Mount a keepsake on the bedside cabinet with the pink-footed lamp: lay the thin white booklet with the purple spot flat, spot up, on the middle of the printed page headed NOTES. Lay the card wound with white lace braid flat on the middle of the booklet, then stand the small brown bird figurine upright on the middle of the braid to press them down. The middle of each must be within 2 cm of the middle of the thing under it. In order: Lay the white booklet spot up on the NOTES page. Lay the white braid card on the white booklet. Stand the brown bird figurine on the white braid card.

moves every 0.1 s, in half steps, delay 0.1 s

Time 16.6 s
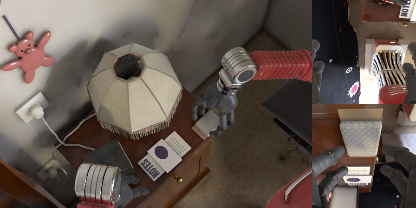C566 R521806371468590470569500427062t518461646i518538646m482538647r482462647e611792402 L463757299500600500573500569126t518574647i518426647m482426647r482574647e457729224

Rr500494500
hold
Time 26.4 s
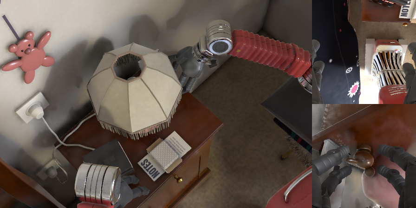C566 R491807405438577483526500403041t518471647i518528647m482529647r482471647e602792400 L463757299500600500573500569126t518574647i518426647m482426647r482574647e457729224

R485514495
R491510495
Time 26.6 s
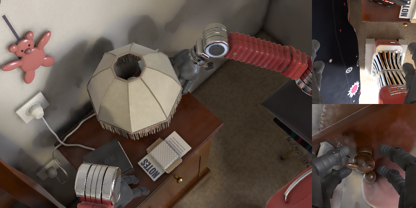C566 R489809404438577483526500403041t518471647i518528647m482529647r482471647e602792400 L463757299500600500573500569126t518574647i518426647m482426647r482574647e457729224

R497504497
hold
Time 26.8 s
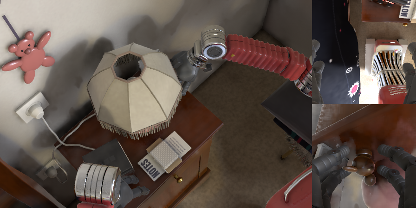C566 R488810404438577483526500403041t518471647i518528647m482529647r482471647e601793399 L463757299500600500573500569126t518574647i518426647m482426647r482574647e457729224

hold
R498498499t500503500i500497500m500498500r500502500
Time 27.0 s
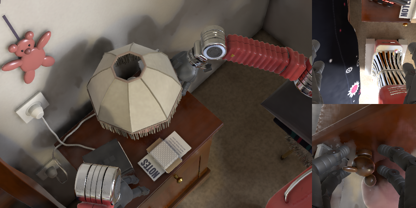C566 R489810404438577483526500403041t518471647i518528647m482529647r482471647e601793399 L463757299500600500573500569126t518574647i518426647m482426647r482574647e457729224

R497498497t500506500i500494500m500494500r500505500
R497496497t500506500m500491500r500509500
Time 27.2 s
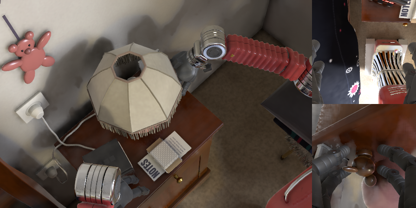C566 R488810404438577483526500403036t518474647i518526647m482527647r482473647e600793399 L463757299500600500573500569126t518574647i518426647m482426647r482574647e457729224

R498496499t500506500i500494500m500495500r500505500
R498496499t500506500i500494500m500494500r500505500
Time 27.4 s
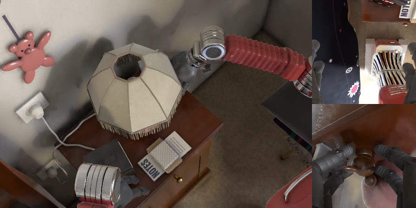C566 R488810404438577483526500403029t518478647i518522647m482523647r482477647e600793399 L463757299500600500573500569126t518574647i518426647m482426647r482574647e457729224

Rt500502499i500497499m500496499r500504499
Rt500504498i500493497m500491497r500509497
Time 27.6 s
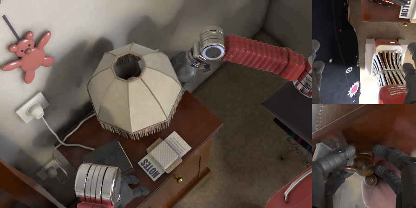C566 R488810404438577483526500403023t518481647i518519647m482522647r482477647e600793399 L463757299500600500573500569126t518574647i518426647m482426647r482574647e457729224

Rt500507496i500488495m500485494r500515494
Rt500509497i500487495m500483494r500518494
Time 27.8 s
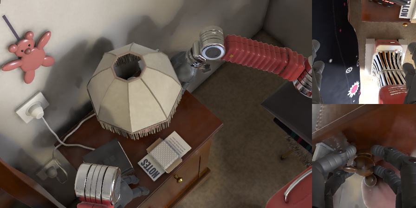C566 R488810404438577483526500403014t518484645i518514644m482521647r482478646e600793399 L463757299500600500573500569126t518574647i518426647m482426647r482574647e457729224

Rt500506498m500483494r500517494
R506490500i500496499
